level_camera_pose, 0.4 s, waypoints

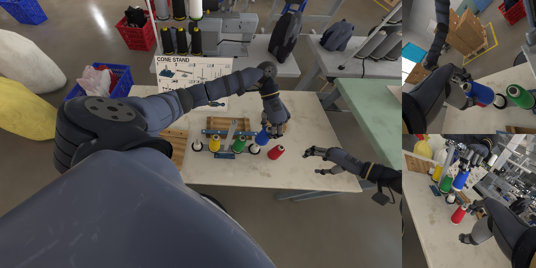R 453 565 189, -31 93 18, -53 -32 79, 60, tips 15 9 125, 24 84 125, 7 84 125, -10 40 66, -21 39 59. L 270 495 297, 18 97 -14, -27 18 94, 38, tips 15 -17 124, 24 -70 125, 6 -70 125, -10 -42 56, -22 -42 51. Base. Head 44 60. Camera 724, 0 87 50, 100 0 0
R613641297469593518447468579060t500500500i500500500m500500500r500500500l500500500 L568624324518597486473518594038t500500500i500500500m500500500r500500500l500500500 B500500500 E500500

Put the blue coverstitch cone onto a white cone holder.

Rm500501500 L568633324517598487472517595023t501484497i499508498m500507498 E499500
